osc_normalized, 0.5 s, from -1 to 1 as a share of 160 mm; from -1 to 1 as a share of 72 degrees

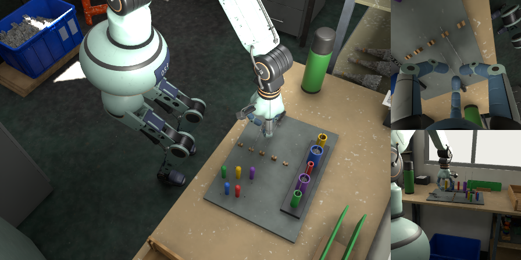R 456 -249 59, 1 -1 -100, -31 95 -1, 21, tips 0 -24 133, 14 8 133, -14 8 133. Base. Camera 498 -890 905, -23 55 -80, 96 28 -8

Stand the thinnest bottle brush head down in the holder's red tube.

[-0.050, -0.077, 0.006, 0.001, -0.001, 0.007, 0.84, 0.000, 0.039, -0.010, -0.027, -0.016, -0.015, 0.024, -0.019, -0.016, 0.000, 0.000, 0.000]
